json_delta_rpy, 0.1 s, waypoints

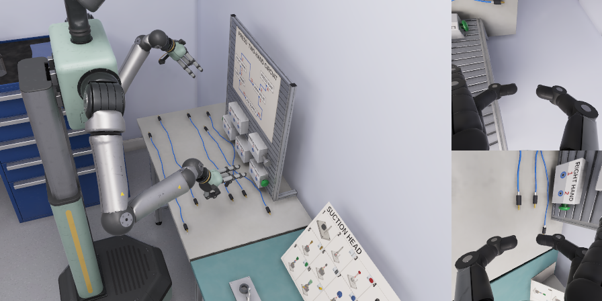R 470 -235 123, 59 15 -79, 79 10 61, 26, tips 0 -23 129, 23 103 129, 0 21 131, -23 103 129. L 528 383 361, 68 33 -66, -12 93 35, 26, tips 0 23 129, 23 -99 133, 0 -21 131, -23 -99 133. Base. Camera -17 -1386 1427, 29 69 -66, 93 -36 4

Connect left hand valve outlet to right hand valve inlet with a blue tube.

{"right": {"position": {"x": 16.6, "y": 19.8, "z": -31.4}, "rotation": {"roll": -12.0, "pitch": 6.2, "yaw": -1.9}, "grip": 0.20, "thumb": {"thumb_x": 0.0, "thumb_y": 0.1, "thumb_z": 0.0}, "index": {"index_x": 0.0, "index_y": -0.7, "index_z": 0.6}, "middle": {"middle_x": 0.0, "middle_y": -0.2, "middle_z": 0.2}, "ring": {"ring_x": 0.0, "ring_y": -0.7, "ring_z": 0.6}}, "left": {"position": {"x": -10.4, "y": 16.5, "z": -71.7}, "rotation": {"roll": -13.3, "pitch": 4.8, "yaw": 21.0}, "grip": 0.20, "thumb": {"thumb_x": 0.0, "thumb_y": 0.6, "thumb_z": -0.2}, "index": {"index_x": 0.0, "index_y": -3.6, "index_z": -3.5}, "middle": {"middle_x": 0.0, "middle_y": -0.3, "middle_z": 0.1}, "ring": {"ring_x": 0.0, "ring_y": -3.6, "ring_z": -3.5}}, "base": {"forward": -0.3, "left": -0.3, "turn_left": 0.0}}
